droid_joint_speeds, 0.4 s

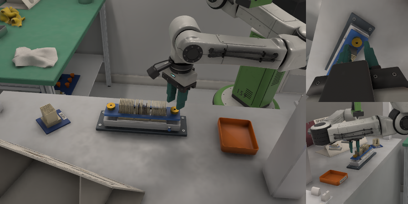R joints -89 84 88 116 -85 -95 146, 652 197 113, 0 0 -100, -12 99 0, 33. Torso joints 378. Base. Camera 1037 653 608, -42 -64 -65, -85 52 4

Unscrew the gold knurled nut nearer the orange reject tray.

[-0.01, -0.10, 0.11, -0.01, 0.15, 0.05, 0.30, 0.65, -0.002, 0.000, 0.000, 0.000]
